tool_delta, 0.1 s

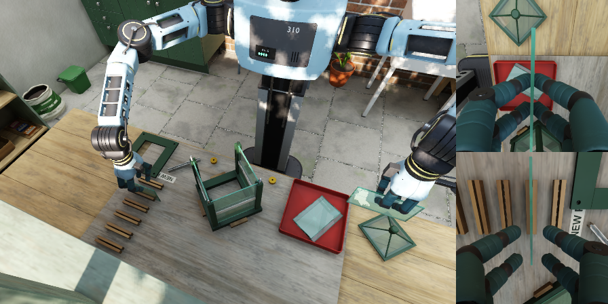R -324 691 401, 0 100 0, 39 0 92, 23, tips 19 -19 131, 19 20 131, -19 19 131, -19 -19 131. L 348 549 253, 0 100 0, -39 0 -92, 0, tips 19 6 131, 19 -6 131, -19 -6 130, -19 6 130. Camera 810, -4 80 59, 100 5 0

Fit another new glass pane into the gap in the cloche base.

R500500510500500500501t500500500i500501500m500500500r500500500 L500500500t500478488i500537469m500533475r500466473
